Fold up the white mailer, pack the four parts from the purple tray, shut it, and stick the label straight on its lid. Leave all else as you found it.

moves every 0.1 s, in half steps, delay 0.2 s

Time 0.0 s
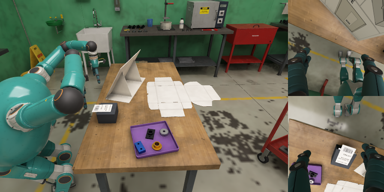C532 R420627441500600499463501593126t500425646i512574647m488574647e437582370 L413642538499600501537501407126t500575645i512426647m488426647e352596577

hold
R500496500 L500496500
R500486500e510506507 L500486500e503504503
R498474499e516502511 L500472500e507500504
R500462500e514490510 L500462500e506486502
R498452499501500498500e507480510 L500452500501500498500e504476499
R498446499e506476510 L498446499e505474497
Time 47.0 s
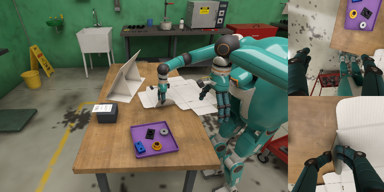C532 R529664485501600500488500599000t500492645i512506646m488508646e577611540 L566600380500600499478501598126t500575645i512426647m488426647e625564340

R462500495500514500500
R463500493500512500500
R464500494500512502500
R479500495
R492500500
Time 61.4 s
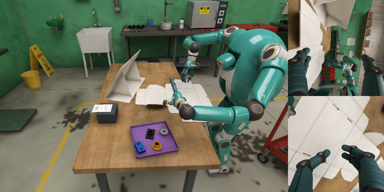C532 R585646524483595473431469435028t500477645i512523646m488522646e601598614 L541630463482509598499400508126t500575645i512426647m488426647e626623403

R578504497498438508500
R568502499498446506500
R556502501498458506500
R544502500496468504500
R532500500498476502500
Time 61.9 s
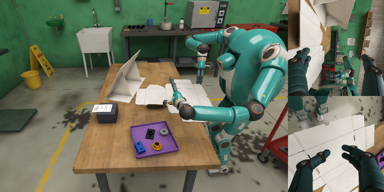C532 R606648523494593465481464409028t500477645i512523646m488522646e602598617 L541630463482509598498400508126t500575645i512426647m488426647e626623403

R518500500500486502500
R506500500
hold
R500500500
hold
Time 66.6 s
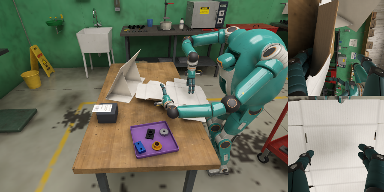C532 R584663525500600497495497400115t500433646i512565647m488566646e593597598 L531655494482508598498400508110t500564645i512437647m488437647e614631429

R490532502
Lm500501500
hold
hold
R502502500
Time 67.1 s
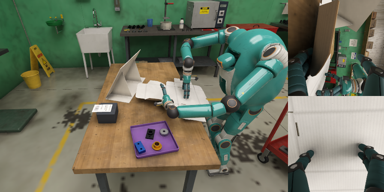C532 R580670525500600499495499400115t500433646i512565647m488566646e594600597 L531654494482508598499400508110t500564645i512437647m488437647e614631429

R500506500
R500512500
R500514500
R500518500t500501500 Lm500502500
R500518502 Lm500503500
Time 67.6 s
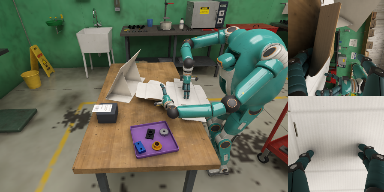C532 R580672525500600500495500400116t500432645i512565647m488566646e594601597 L531655494482508598499400508111t500564645i512437647m488436646e614631429

R502518502
R502520502t500503501 Lm500505501
R502520502m500500501 Lm500506501
R502520504 Lm500507502
Rt500504502i500501500
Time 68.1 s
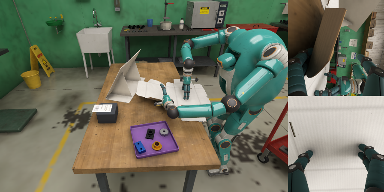C532 R580672525500600500495500400117t500431644i512565646m488566646e594601596 L531655494482508598499400508112t500564645i512437647m488434645e614631429

Rt500505502 Lm500508502
Rm500499500
L500496502498502502500t500496500i500504500m500505501
R502522504t500506502 L512492510496508514500t500488500i500512500m500503501
R502524504m500499500 L526488518494514526500i500512500m500502501
Rt500507502 L538486516492516532500t500492500i500499500
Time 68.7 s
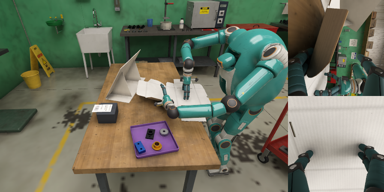C532 R580672525500600500495500400117t500431645i512565646m488566647e594601596 L532655495483509598501400509108t500562645i512439647m488435646e614631429

L542486508492516534500t500496500i500497500
L542490500494516534500t500497500
Rt500508502 L542492494496516534500t500496500m500502501
Rt500508503 L542496492496516534500t500495500
L542498490496516536500
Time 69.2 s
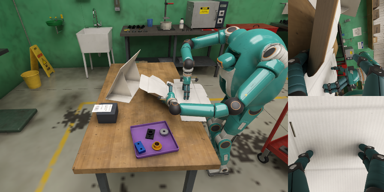C532 R580672525500600501495501400117t500432645i512566646m488566646e594601596 L542652497493512599532406513098t500551645i512439646m488433646e618634424

Rt500509503m500498501 L542502488496516534500t500497500m500502501
L540506486496518534500i500503501
Ri500500501 L540510482494518532500
Rt500509502m500497501 L540514480494518532500i500504501m500501500
L542518482494516534500t500502500i500504501
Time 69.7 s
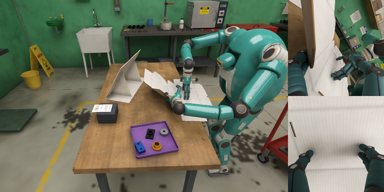C532 R580672525500600501496501400117t500432645i512566646m488567646e594601596 L553652494504515599563423509095t500546645i512435645m488433646e623635419

Rt500510502 L540522484494514536500t500505501i500509503m500506502
R498524504i500498501m500496501 L538524488496510536500t500495501i500517503m500513503e532510474
Ri500497501 L536524494496504536500t500483499i500526503m500521503e538512474
Ri500496501m500495501 L534522498494500534500t500480498i500527503m500520502e546516476
L532516502494498534500t500485498i500523502m500516501
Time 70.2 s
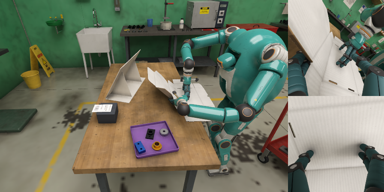C532 R580672524500600501496501400118t500432645i512568646m488567646e594601596 L562656490509523597586449504091t500546646i512437646m488440648e630637414

R496522504498502500500t500511503i500495501 L532518502492498534500t500491498i500520500m500512500
Rm500495501 L532520502492498534500t500494498i500519499m500511499
L526520500496500526500t500485495i500530496m500521496
Rt500512503i500494502m500495502 L516520496500504514500t500485495i500529495m500521495
Rm500495502 L498518490500504498500t500485495i500529495m500521495
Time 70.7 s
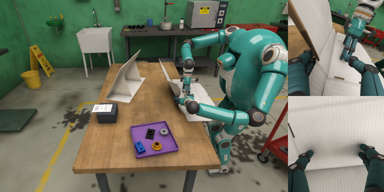C532 R580672524500600501495501400118t500432645i512567646m488566646e594601595 L568658490497531595598482509054t500525643i512452647m488456648e641640409

L484514482498504486500t500487497i500524495m500519496
Ri500493502 L476512462490508496500t500490498i500518496m500515497
Rt500513503 L479518442482512510500t500518507i500498502m500499502
Rm500494502 L481520432480516520500t500521508i500493504m500494504
L485520434480518520500i500492503
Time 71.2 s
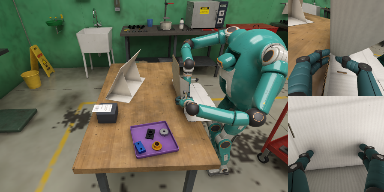C532 R580672524500600501495501400117t500432645i512567647m488566646e594601596 L566661484501536593599485504006t500505638i512482644m488481643e636637408

R498524506i500492501 L503512450484514516500i500498501m500497501
L522500472488508512500
Rt500514502 L534488502494504506500i500503499
R498524504 L536476530i500506499
L527476550i500507499
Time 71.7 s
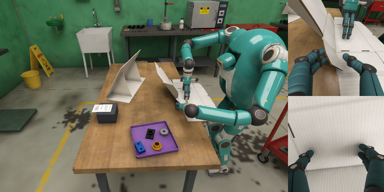C532 R580672524500600501495501400116t500432645i512565646m488566647e594601596 L567663472505550586600500494037t500526646i512468648m488474647e637632403

Rt500514503 L515480564i500508499
L503486578i500505499m500501500
Rm500495501 L493498570500502500500i500504499m500500499
Ri500496502 L492502540m500500499
R504526502 L496502512m500499500
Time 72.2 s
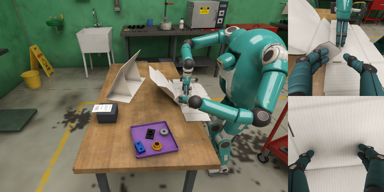C532 R579672525499600501494501400114t500434645i512564646m488565647e594601596 L572659487506550586600500493035t500527646i512474647m488475647e635635406

Lm500500501
Rt500512503
Ri500497501m500496501
Rm500497501 Li500499500
R504526502
Ri500498501 L496502500
hold
Rm500498501 L496502500
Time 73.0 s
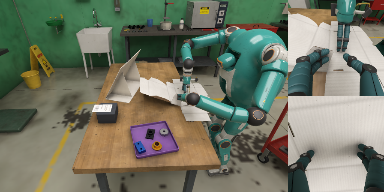C532 R579672525499600501494501400113t500434646i512564647m488564647e594601596 L571659490506550586600500493035t500527646i512475646m488475647e635635407

Rt500511502m500498500 Lm500499500
R504526502i500499501
Rt500510502 L514498482500494500500t500494500i500504501m500506500
Rm500499500 L543494450502486500500m500505500
L569496431506478500500t500494500i500505500m500506500
Rt500509502i500499500 L583498435510476500500t500494500i500506500m500506500
